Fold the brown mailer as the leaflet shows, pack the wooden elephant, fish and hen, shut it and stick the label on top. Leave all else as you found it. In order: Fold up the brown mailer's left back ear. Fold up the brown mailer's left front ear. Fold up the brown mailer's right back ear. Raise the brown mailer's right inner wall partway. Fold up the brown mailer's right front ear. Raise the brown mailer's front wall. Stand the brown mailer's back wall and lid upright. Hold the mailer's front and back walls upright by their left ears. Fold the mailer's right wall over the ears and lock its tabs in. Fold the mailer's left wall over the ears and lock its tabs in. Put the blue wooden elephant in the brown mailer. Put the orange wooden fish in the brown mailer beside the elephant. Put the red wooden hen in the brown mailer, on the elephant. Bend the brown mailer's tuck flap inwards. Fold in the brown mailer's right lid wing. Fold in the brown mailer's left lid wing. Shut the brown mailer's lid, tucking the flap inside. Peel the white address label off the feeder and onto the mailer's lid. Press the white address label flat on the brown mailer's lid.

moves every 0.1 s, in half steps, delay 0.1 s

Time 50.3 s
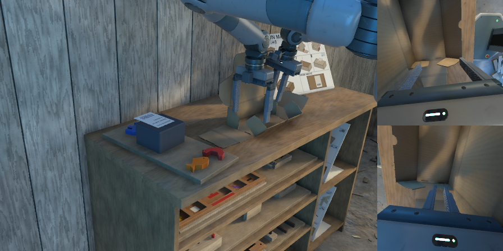C524 R590630608489599511433484572023e681552607 L559630561501600499568498427115e510521505

L479516517e503520505
L479520517498500498482e506516509
L476520522505500505500e506504507
L480522519513500511482e506500507
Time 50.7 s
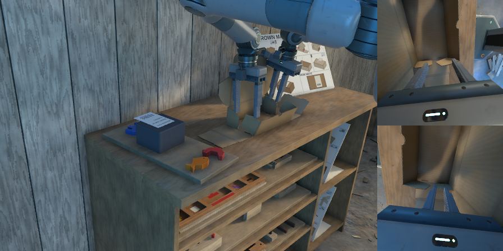C524 R590630608489599511433484572023e681552607 L556629563507599493567490427073e510523506

L481522517515500513500
L490520509511500512500
hold
L493520504505500505500
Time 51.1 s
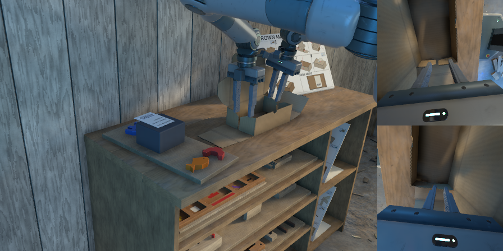C524 R590630608489599511433484572024e681552607 L554630565502600498568497427055e511521506

hold
hold
R506474499 L498520500
R512434499495504497493
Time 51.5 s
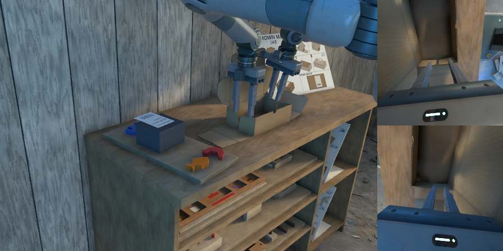C524 R590630609489599512433484572024e681552607 L554630566502600498568498427054e511521506

R528410504487524497500 L500520500
R545410510479548499492
R567434514471570500500e557474507
R578454519465584500500e577482505
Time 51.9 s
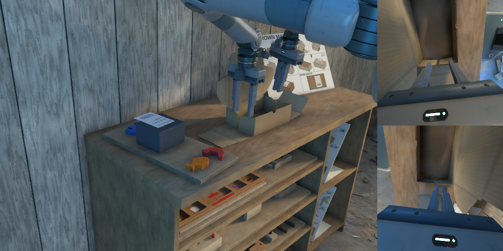C524 R595618609491599506445490583009e687546609 L553630566500600500568500427056e511520506

R580472527465592500500
R576484536467594499497
R568498546471596498500
R562512556476598495495
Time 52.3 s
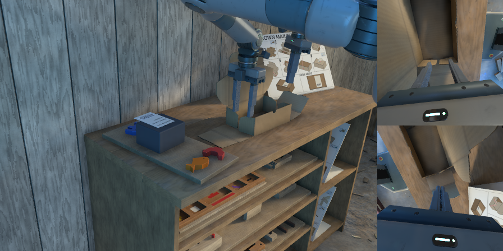C524 R606613613490599493485505599002e697545609 L553630566500600500568500427056e511520506

R557520563478600495500
R556524565480600494500
R553530562480596494500e539510493
R548542557483588496500
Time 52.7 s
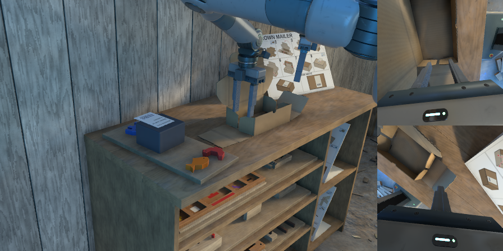C524 R616616623486598487539518590000e707547608 L553630566500600500568500427056e511520506

R537572545484562500500
R525602529485534506500
R506618509483514514500
R485614489482504520500
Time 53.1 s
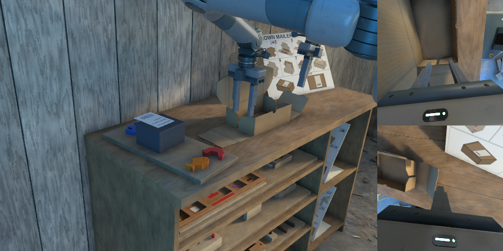C524 R622626630481597483570526567000e712552606 L553630566500600500568500427056e511520506

R453580457482502520500
R428540434486500518500e472542492
R427502433
R440476446495500507500
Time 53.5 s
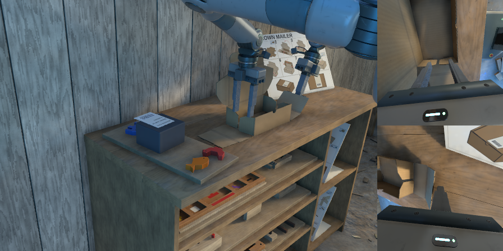C524 R617640626471592473568540562000e710562604 L554630566500600499568500427056e511520506

R453456457497500505500
R458442460493500506511
R450444454490500510500
R447454448485500516540
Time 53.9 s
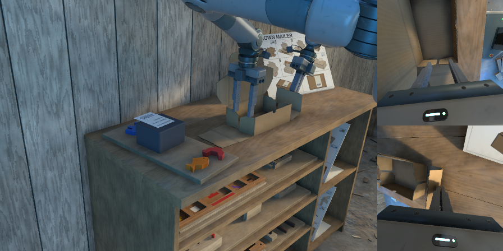C524 R609635619468590471567543561011e708561604 L554630566500600499568500426056e511520506

R440474444487500513540
R437490439490500510529
R434500437497498503500e455510502
R437508439505498495508e444502505 L501520496
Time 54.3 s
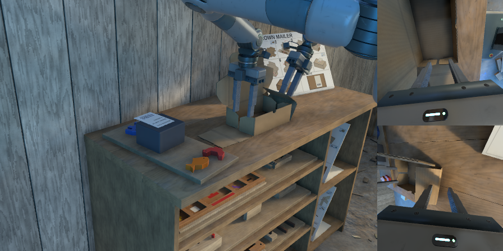C524 R600629611461586466564552557059e705562604 L554630566500600499568500426056e511520506

R448512450513498485500e434488509
R461514462521500475495
R474516475528500469500
R482516486531500466495
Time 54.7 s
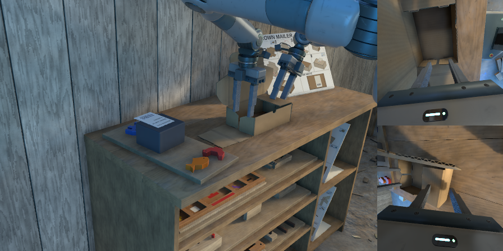C524 R591631602469590471567543561063e694560606 L554630566500600500568500426056e511520506

R492516492533500466500
R498518498533500464495
R502518502533500464500
R503518505531500466477
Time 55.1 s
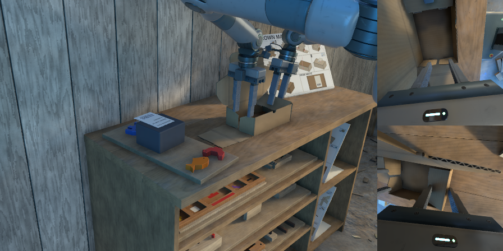C524 R589634600487598488573518566053e681556606 L554630566500600500568500426056e511520506

R508520508523500476500
R505522505511498487490
R510524510505498495490
R510524508500498500490
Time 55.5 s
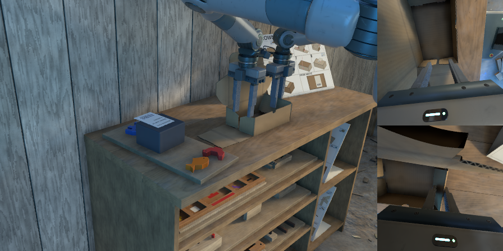C524 R591636603500600500574500567023e675554606 L554630566500600500568500426056e511520506

R512520509498500500478
R510520508
hold
hold
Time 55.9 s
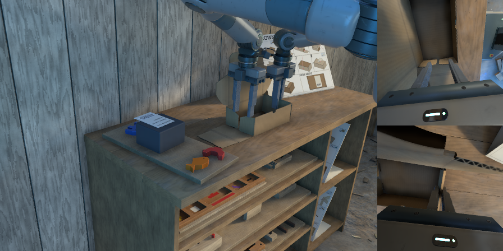C524 R593637604500600500574500567009e676555606 L554630566500600500568500426055e511520506

hold
hold
hold
R500508498500498500518 L502520498
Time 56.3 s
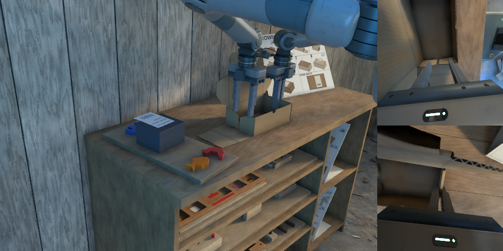C524 R593637604500600500574500567008e676555606 L554630566500600500568500426055e511521506

R497502497500494500531
R493496495505478497500
R491484498510458491513e471474500
R492482500516442488500 L502520498
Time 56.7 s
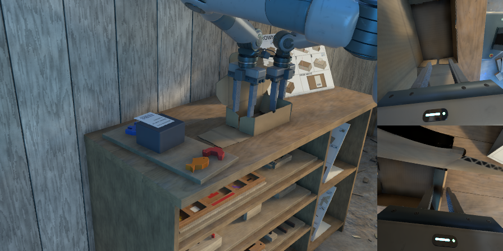C524 R592638603500600501572499569039e676555606 L554630566500600500568500426056e511520506

R492482502518434488509
R495482505522432487500
R497482507528434487507
R502480510532436489500
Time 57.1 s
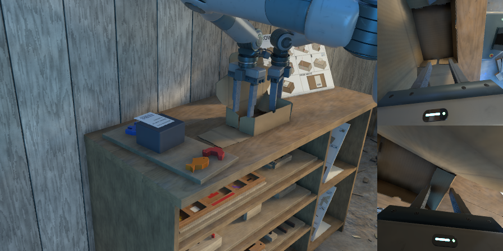C524 R591635604504599511545488589061e670551606 L554630566500600500568500426056e511520506

R504480507535436490507
R504480507536436494500e497466505
R501480504532434497504
R498482500529434500500
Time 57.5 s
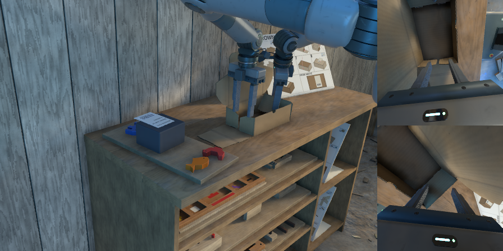C524 R591632605500594533506467594080e669544607 L554630566500600500568500426056e511520506

R495486497525432501500
R492494494516430500500
R492500494510432500500
R500504500504446501500 L502520500
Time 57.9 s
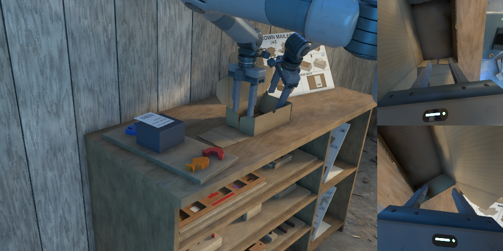C524 R590630604487590542476456587080e672542608 L554630566500600500568500426056e511520506

R508508508502464500500 L504520501
R511508512500482500500
R511512514 L504520501
R510520510500492498500
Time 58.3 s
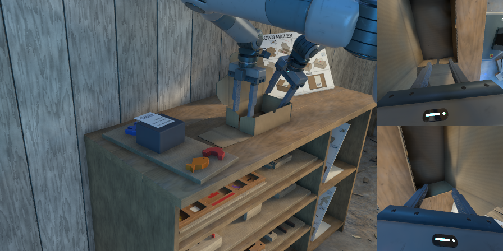C524 R589630604477589539456454577079e679541609 L554630567500600500568500427056e511520506

R511530512502488498500
R513540511502486498500e510512500
R511544512502488498500
R510554508
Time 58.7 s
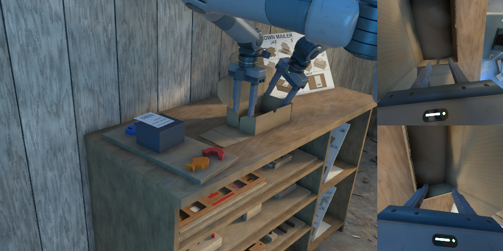C524 R590632605474589538452454575080e681541609 L554630567500600500568500427056e511521507

R508562506501500496500
R502562500497508497500
R499558494495514495500
R496552491492514494500
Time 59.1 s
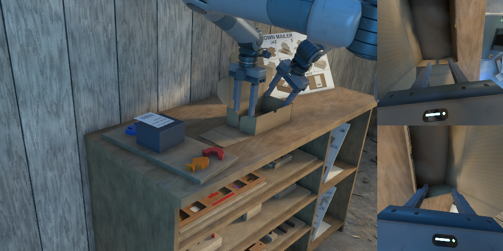C524 R589633605472587541452450572079e680543608 L555629566501600500568499427056e511521507

R496544491488512494500 L496522501
R497526488
R497508488
R497504488486504493500
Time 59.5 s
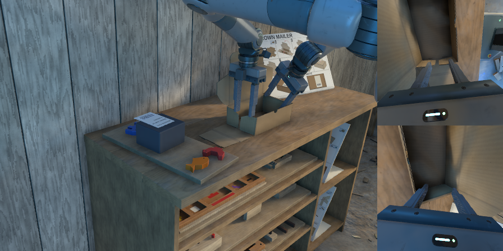C524 R589633605474586544456449573080e677544608 L555630566501600498568498426056e511521507

hold
hold
R498506490491500498500
hold
